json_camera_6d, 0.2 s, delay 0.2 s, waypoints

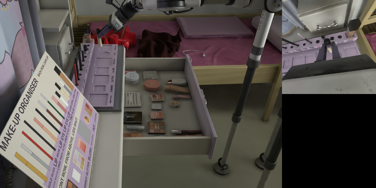R -190 -277 1327, -77 53 34, -4 -58 81, 17. Base. Camera 804, 2 -81 -58
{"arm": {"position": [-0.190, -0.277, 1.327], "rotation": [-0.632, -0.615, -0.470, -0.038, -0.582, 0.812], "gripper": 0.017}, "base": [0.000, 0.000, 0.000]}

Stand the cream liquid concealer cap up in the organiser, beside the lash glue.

{"arm": {"position": [-0.251, -0.277, 1.340], "rotation": [-0.570, -0.658, -0.492, -0.038, -0.577, 0.816], "gripper": 0.012}, "base": [0.000, 0.000, 0.001]}
